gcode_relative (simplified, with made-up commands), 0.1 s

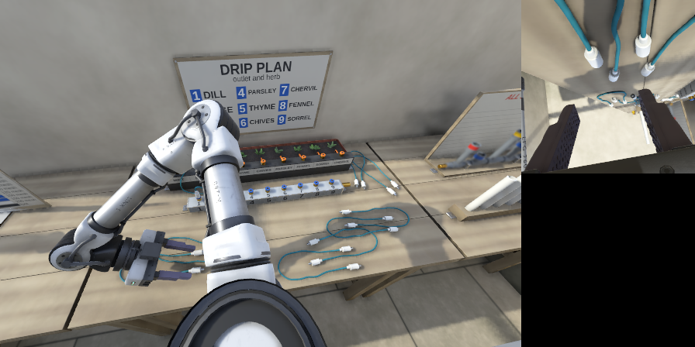R 452 145 63, -5 -82 -57, 100 -6 0, 58. Base. Head -9 46. Camera 249 -12 575, 68 -11 -72, -15 -99 0

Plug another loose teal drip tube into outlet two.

G91 G1 X-1.1 Y-0.4 Z-5.0 A0.2 B0.0 C0.1 S25.5
